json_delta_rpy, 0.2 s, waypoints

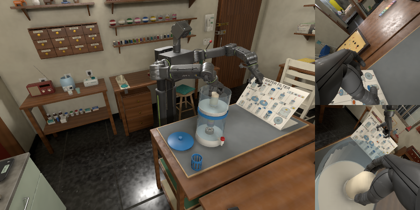R 572 -180 1106, -1 -1 -100, 18 98 -1, 48, tips 12 4 104, 20 65 105, 5 64 105, -9 34 56, -18 33 50. L 631 211 1064, 0 -1 -100, -97 26 0, 34, tips 13 -7 93, 13 -71 93, 5 -37 62, -8 -34 56, -18 -33 50. Base. Camera 1044 -946 1570, -70 50 -52, 61 79 -7

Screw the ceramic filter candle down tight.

{"right": {"position": {"x": 1.3, "y": 0.2, "z": -2.6}, "rotation": {"roll": 0.1, "pitch": -0.4, "yaw": -12.0}, "grip": 0.57, "thumb": {"thumb_x": 0.4, "thumb_y": 0.6, "thumb_z": 0.0}, "index": {"index_x": 0.0, "index_y": -5.0, "index_z": 0.0}, "middle": {"middle_x": -0.1, "middle_y": 1.5, "middle_z": -0.2}, "ring": {"ring_x": 0.0, "ring_y": 0.0, "ring_z": 0.1}, "little": {"little_x": 0.4, "little_y": 0.1, "little_z": -0.7}}, "left": {"position": {"x": -0.3, "y": -0.2, "z": 0.1}, "grip": 0.43, "thumb": {"thumb_x": 0.1, "thumb_y": 0.3, "thumb_z": 0.0}, "index": {"index_x": 0.1, "index_y": -0.4, "index_z": 0.0}, "middle": {"middle_x": 0.0, "middle_y": -0.1, "middle_z": -0.6}, "ring": {"ring_x": 0.0, "ring_y": -0.1, "ring_z": -0.5}, "little": {"little_x": 0.2, "little_y": 0.0, "little_z": 0.0}}, "base": {"forward": 0.0, "left": -0.1, "turn_left": 0.0}}
